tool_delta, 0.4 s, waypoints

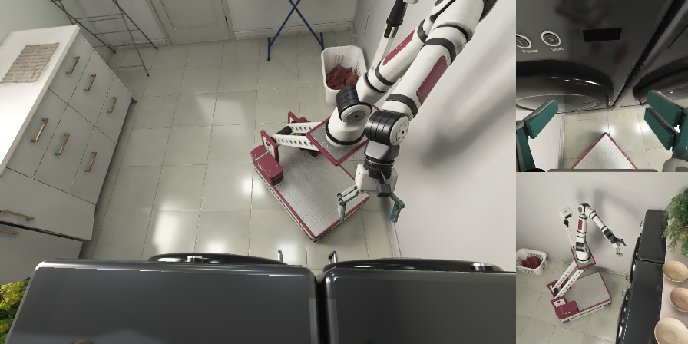R 209 668 168, -8 78 -62, -99 1 14, 120. Camera 1984, -11 90 43, 99 12 0

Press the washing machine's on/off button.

R523366531506510491500
